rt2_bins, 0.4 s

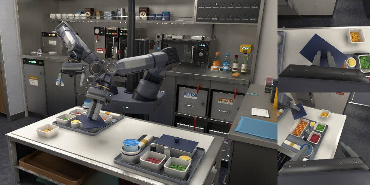R 436 -151 167, 61 23 -76, 35 -94 0, 110. L 658 125 101, 49 -11 -87, -23 -97 0, 21. Base. Camera 1530 688 491, -90 -36 -26, -38 93 2

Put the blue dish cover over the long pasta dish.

0 128 128 128 128 128 128 1 105 118 133 129 128 71 221 128 128 128
